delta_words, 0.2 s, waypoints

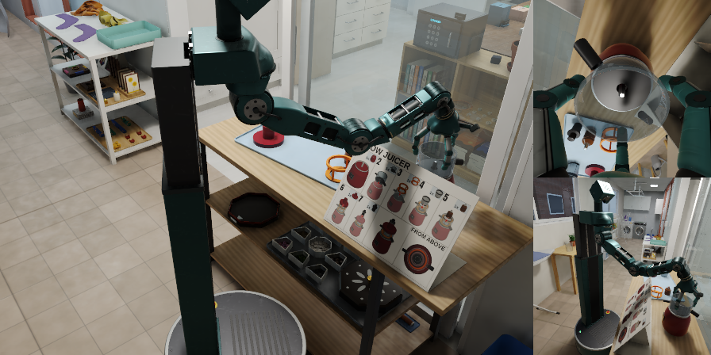R 549 856 1383, 0 100 0, -81 0 -58, 112, tips 0 -65 153, 55 32 152, -56 32 153. Base. Camera 1060, 0 56 83, 100 0 0

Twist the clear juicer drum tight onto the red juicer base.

R down 2 cw 10 close 15t500531498i457475491m544475492
